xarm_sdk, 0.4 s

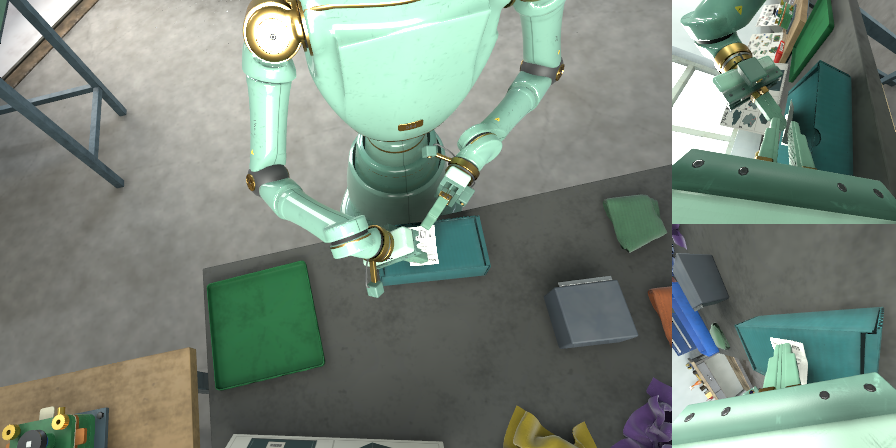R 461 -57 80, 7 64 -77, -9 -76 -64, 0. L 398 -27 95, 67 -72 -17, -23 2 -97, 13. Base. Camera 737 -169 941, -42 -5 -91, 18 97 -14
right.set_servo_cartesian([461.3, -57.2, 79.8, -139.9, 0.2, -6.7])
right.set_gripper_position(0)
left.set_servo_cartesian([398.0, -26.9, 94.6, -100.0, -8.4, -135.9])
left.set_gripper_position(104)
base.move(0.0, 0.0, 0.0)

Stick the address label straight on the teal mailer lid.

right.set_servo_cartesian([461.1, -56.3, 74.4, -140.4, 0.5, -6.7])
right.set_gripper_position(38)
left.set_servo_cartesian([384.6, -9.9, 100.2, -100.1, -8.4, -136.1])
base.move(-0.1, 0.0, 0.0)
